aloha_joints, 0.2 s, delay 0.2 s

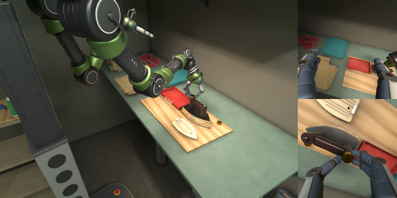R joints -19 31 65 -39 -93 -96, 648 -101 1043, 0 1 -100, -36 93 1, 21, tips 0 -20 145, 12 18 147, -12 18 146. L joints 14 9 143 52 -100 90, 550 223 1359, 82 0 -58, 0 -100 1, 126, tips 0 75 145, 12 -74 147, -12 -74 147. Torso joints 828. Base. Camera -109 -708 1646, 49 68 -55, 79 -61 -4
[0.251, 0.155, 2.487, 0.913, -1.739, 1.564, 1.00, 0.000, 0.075, 0.145, 0.012, -0.074, 0.147, -0.012, -0.074, 0.147, -0.325, 0.540, 1.142, -0.684, -1.624, -1.674, 0.17, 0.000, -0.020, 0.145, 0.012, 0.018, 0.147, -0.012, 0.018, 0.146, 0.828, 0.000, 0.000, 0.000]

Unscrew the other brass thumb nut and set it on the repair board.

[0.252, 0.154, 2.489, 0.914, -1.740, 1.565, 1.00, 0.000, 0.075, 0.145, 0.012, -0.074, 0.147, -0.012, -0.074, 0.147, -0.319, 0.637, 0.980, -0.671, -1.835, -1.311, 0.02, 0.000, -0.013, 0.143, 0.012, 0.011, 0.145, -0.012, 0.012, 0.145, 0.828, 0.000, 0.000, 0.000]
